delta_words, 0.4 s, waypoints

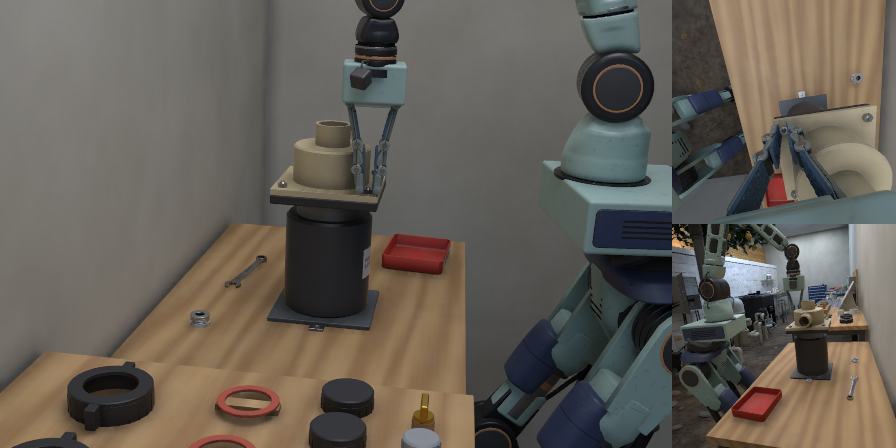R 65 324 1342, 0 100 0, -100 0 3, 12. Camera 571, 1 28 96, 100 -4 0

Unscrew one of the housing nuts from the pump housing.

R right 0 ccw 48 close 12
